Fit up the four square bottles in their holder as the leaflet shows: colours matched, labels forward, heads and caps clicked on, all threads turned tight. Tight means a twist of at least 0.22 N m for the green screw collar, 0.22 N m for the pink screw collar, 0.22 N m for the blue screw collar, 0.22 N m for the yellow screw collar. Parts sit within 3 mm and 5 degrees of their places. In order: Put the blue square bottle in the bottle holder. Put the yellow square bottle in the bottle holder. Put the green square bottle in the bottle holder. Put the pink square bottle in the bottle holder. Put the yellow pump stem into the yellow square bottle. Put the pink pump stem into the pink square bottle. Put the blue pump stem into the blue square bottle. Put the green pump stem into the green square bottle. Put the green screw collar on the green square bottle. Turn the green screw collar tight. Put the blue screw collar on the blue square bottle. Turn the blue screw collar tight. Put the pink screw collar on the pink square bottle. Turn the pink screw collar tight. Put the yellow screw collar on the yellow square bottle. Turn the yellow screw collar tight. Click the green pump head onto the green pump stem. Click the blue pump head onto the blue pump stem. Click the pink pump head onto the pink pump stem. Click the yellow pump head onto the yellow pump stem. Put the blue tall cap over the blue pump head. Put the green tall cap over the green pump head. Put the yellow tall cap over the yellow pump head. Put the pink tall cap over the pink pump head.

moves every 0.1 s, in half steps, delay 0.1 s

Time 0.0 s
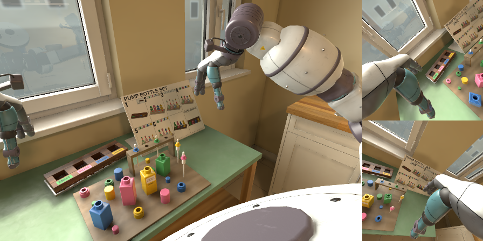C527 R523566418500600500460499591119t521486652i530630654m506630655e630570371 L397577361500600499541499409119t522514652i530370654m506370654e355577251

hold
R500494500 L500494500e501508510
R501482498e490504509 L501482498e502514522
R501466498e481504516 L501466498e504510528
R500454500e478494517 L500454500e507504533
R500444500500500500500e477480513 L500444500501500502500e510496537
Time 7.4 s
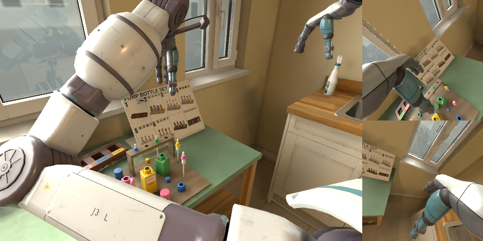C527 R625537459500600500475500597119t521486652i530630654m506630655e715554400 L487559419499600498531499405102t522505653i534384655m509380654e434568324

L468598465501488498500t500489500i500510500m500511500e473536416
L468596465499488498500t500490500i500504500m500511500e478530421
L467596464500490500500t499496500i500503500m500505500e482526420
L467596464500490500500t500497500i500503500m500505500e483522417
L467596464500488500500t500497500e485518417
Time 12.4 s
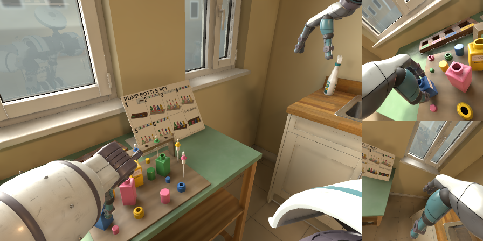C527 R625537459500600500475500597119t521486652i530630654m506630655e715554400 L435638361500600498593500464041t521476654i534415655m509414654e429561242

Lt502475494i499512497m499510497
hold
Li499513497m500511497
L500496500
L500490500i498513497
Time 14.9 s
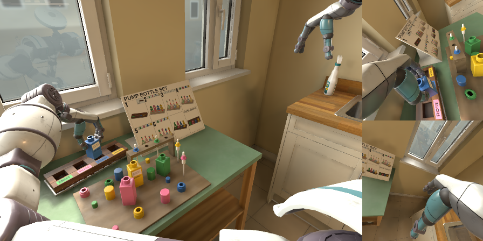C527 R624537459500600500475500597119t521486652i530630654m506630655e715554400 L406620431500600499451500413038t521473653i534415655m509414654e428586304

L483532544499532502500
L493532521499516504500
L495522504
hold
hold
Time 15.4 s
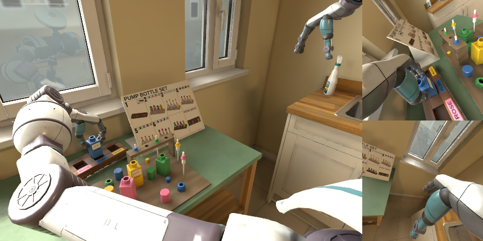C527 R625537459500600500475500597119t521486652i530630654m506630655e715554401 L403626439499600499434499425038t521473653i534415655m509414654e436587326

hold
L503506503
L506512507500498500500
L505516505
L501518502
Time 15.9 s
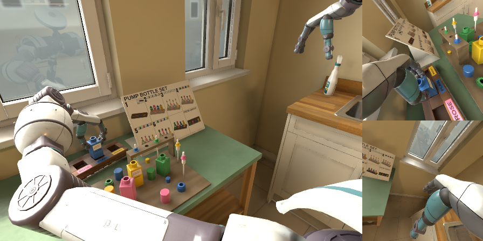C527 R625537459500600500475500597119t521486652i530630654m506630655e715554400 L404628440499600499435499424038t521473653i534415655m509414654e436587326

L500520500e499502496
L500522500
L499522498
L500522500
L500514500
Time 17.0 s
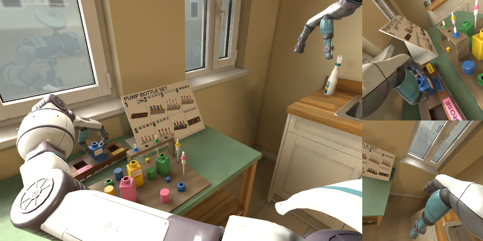C527 R625537459500600500475500597119t521486652i530630654m506630655e715554400 L404635440499600500434499425039t522474653i534414655m509414654e437590326

Li500499500m500499500
L500498500t500501500m500499500
L500496500t500502500i500497500m500497500
L500490500t500506500i500492500m500493500
L500476500500498500500t500507500i500490500m500491500
L504462499t500504500i500493500
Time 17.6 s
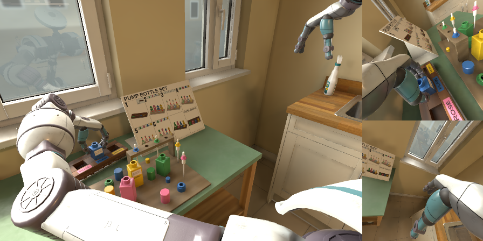C527 R625537459500600500475500597119t521486652i530630654m506630655e715554400 L404634440499600499434499425048t522478653i534409655m509409654e437589326

L517446487500498500500
L534436474
L559440457501502498500e469492428
L578456445e467496412
L588468436501504496500
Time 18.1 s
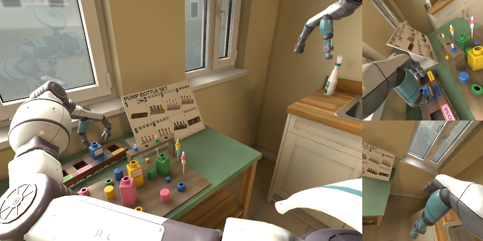C527 R625537459500600500475500597119t521486652i530630654m506630655e715554400 L411620435499600500435499424059t521482653i534402655m509403654e432587317

L590470435
L590474435501504496500
L592478435
L592486435500504494500
L590494435500504494500e489480422
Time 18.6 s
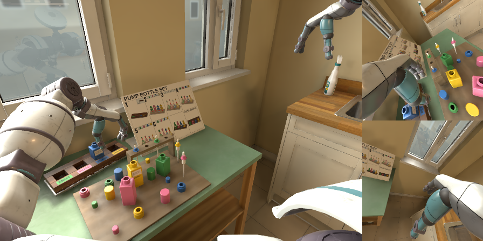C527 R625537459500600500475500597119t521486652i530630654m506630655e715554400 L434613419499600501433500426059t521482653i534402655m509403654e426585294

L581514442
L568532452501502496500
L542546472
L518544489
L503528497
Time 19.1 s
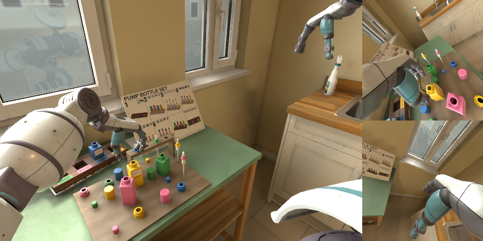C527 R625537459500600500475500597119t521486652i530630654m506630655e715554400 L453617406501600502432502427059t521482653i534402655m509403654e425582278

L502512499
hold
hold
L498502501501500498500t500496500i500502500m500502500
Lt500493500i500505500m500505500
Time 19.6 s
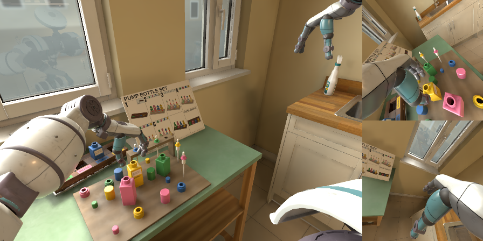C527 R625537459500600500475500597119t521486652i530630654m506630655e715554400 L454621405502600502431503427059t521482653i534402655m509403654e425582277

L498506501i500505500
L501506502t500495500i500505500m500505500
L500516500t500496500i500506500m500505500
L500524500t500496500i500506500m500505500
L500526500t500496500i500506500m500505500
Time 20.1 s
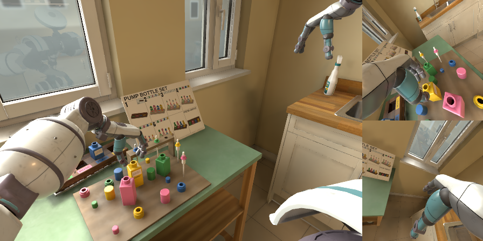C527 R625537459500600500475500597119t521486652i530630654m506630655e715554400 L453623405503600502431504427044t522474653i534410655m509410654e425582277

L500520500t500496500i500506500m500505500
L500512500t500496500i500506500m500505500
L500506500t499495500i500506500m500505500
Lt499495500i500506500m500505500
L500500500t500495500i500506500m500505500
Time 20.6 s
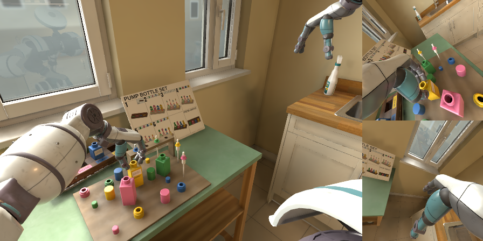C527 R625537459500600500475500597119t521486652i530630654m506630655e715554400 L453627405503600502431504427029t522468654i534419655m509418654e425583276

Lt500495500i500506500m500505500
Lt500495500i500501500m500505500
Lt500499500m500505500
Lm500505500
Lt500494498i499505499m500501499
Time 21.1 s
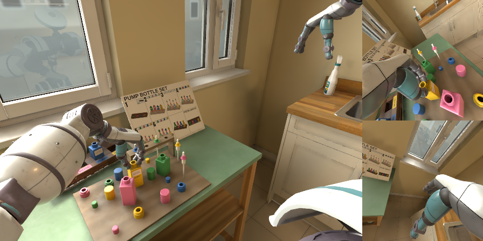C527 R625537459500600500475500597119t521486652i530630654m506630655e715554400 L453627405503600502432504427018t521463654i534424655m509425655e425583276

Lt501487497i499508498m499503498
hold
Lt501487497m499505498
Lt502487497i499507498
hold
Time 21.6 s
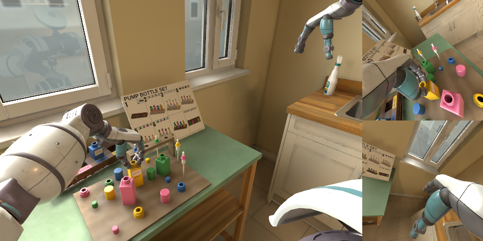C527 R625537459500600500475500597119t521486652i530630654m506630655e715554400 L453627405503600502432504427015t521461653i534426655m508426654e425583276

L500496500
L500490500
L500476500
L500462500
L500438500
L501416502t502486495i498508497m500506497
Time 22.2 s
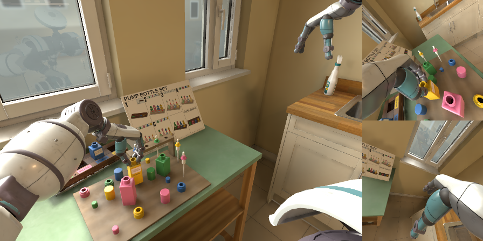C527 R625537459500600500475500597119t521486652i530630654m506630655e715554400 L453623405503600503432504427014t521460653i534426655m508426654e425583277

L499400502t502484495i498509497m500507497e499484519
L499394502t502482495i498510497e499480527
L497392505t502482495
L494392508
L489394513500498500500
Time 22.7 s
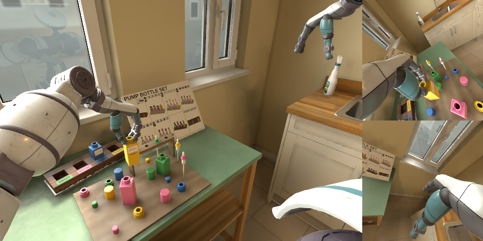C527 R625537459500600500475500597119t521486652i530630654m506630655e715554400 L453598406503600503432504427014t521460653i534426655m509426654e425579282

L484406523500496500500
L469456544498494501500e507494556
L454510565498490501500
L444546576500488500500
L442556576501488502500
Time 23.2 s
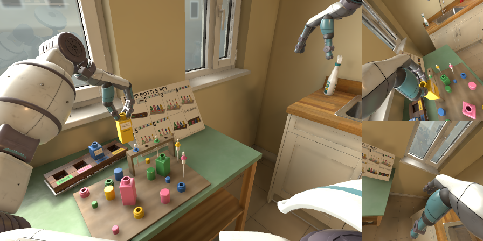C527 R625537459500600500475500597119t521486652i530630654m506630655e715554400 L446581415503600502435504424014t521460653i534426655m509426654e426577296

L444558574501488502500
L446556575501488502500
L446558575501488502500e517510553
L444558576501488504500
L442560574503488503500
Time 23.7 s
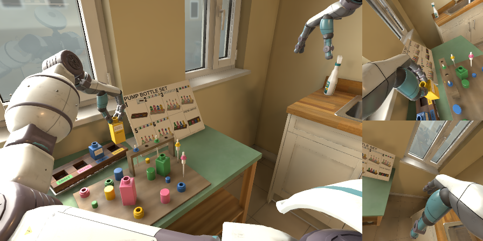C527 R625537459500600500475500597119t521486652i530630654m506630655e715554400 L432595434504600502443504418014t521460653i534426655m509426654e430582311

L446560573502488501500
L450560566501490502500
L458556557501492504500
L473550537501494504500
L484542519503496503500
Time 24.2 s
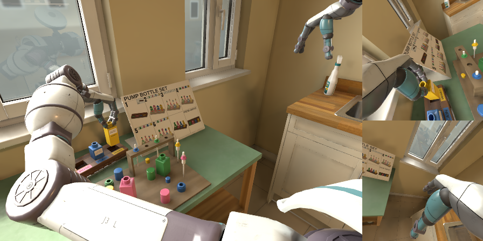C527 R624537459500600500475500597119t521486652i530630654m506630655e715554400 L419610452504600502450504413014t521460653i534426655m509426654e437584328

L493524506
Li498511496
hold
L500500500
L500502500500498500500
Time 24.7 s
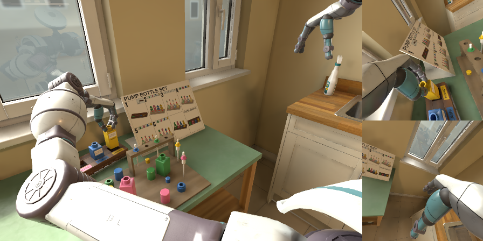C527 R625537459500600500475500597119t521486652i530630654m506630655e715554400 L417616454503600503452504412014t521460653i534426655m509426654e438586330

L498508501498492499500
L498516501498488499500
L500520500498492499500
L499522498e496502495
L500520500
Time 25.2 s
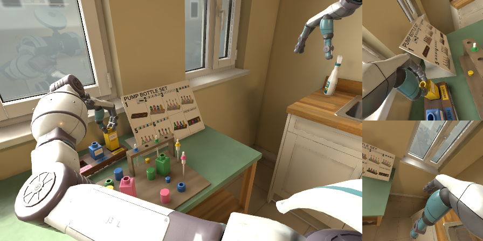C527 R625537459500600500475500597119t521486652i530630654m506630655e715554400 L417618454503600502457503410014t521460653i534426655m509426654e437587329

L500522500
L502522499
L502520499
L500512500
hold
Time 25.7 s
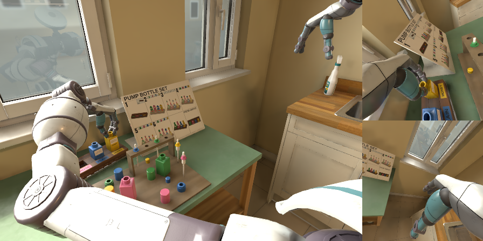C527 R625537459500600500475500597119t521486652i530630654m506630655e715554400 L417624454503600502457503410014t521460653i534426655m509426654e437589328

hold
hold
L500504500500502500500t503487496i498508497m500505498
Lt501495499i499503499m500502499
L500502500500502500500t500501500i500499500m500499500
hold
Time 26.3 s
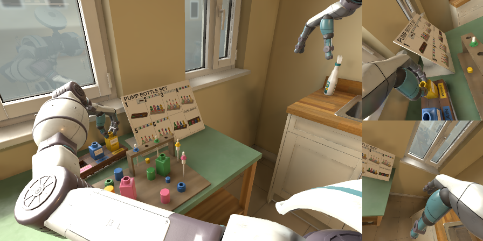C527 R625537459500600500475500597119t521486652i530630654m506630655e715554400 L417624454503600502456503410015t521461653i534426655m509426654e437589328

Lt500501500i500499500m500499500
L500500500t500501500i500499500m500499500
L500496500t500503500i500497500m500497500
L501490502t500507500i500492500m500493500
L502476499501496502500t500508500i500490500m500490500
L509466495501490502500t501509500i500489500m500489500
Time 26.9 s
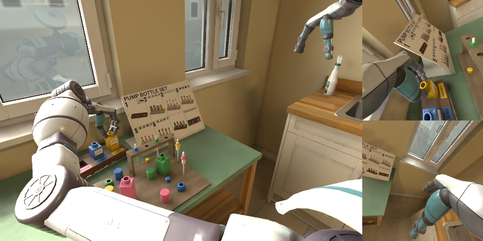C527 R625537459500600500475500597119t521486652i530630654m506630655e715554400 L417623454503600502456503410028t521467654i534419655m509419654e437589328

L533458483500474500500
L555458468500458500500t501503500
L575468456500446500500
L583480454502442499500
L587490455502440499500e481506433
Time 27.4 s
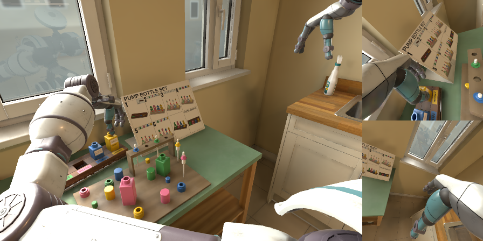C527 R625537459500600500475500597119t521486652i530630654m506630655e715554400 L429614447501600502488502401044t521474654i534410655m509410654e431587314

L587494455500438500500
L590496456500436500500
L589496454500434500500
L592498451500434500500
L592500451498434501500e511504540
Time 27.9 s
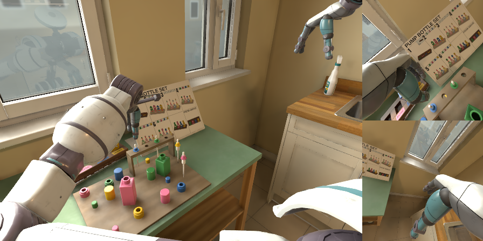C527 R625537459500600500475500597119t521486652i530630654m506630655e715554400 L452612436498600504544504410044t521474654i534410655m509410654e429588303

L593506453498434501500e516500558
L591514456496434501500e525508576
L584528460496438499500e533524582
L573546465496446499500e530522571
L551554473494464500500e522506550
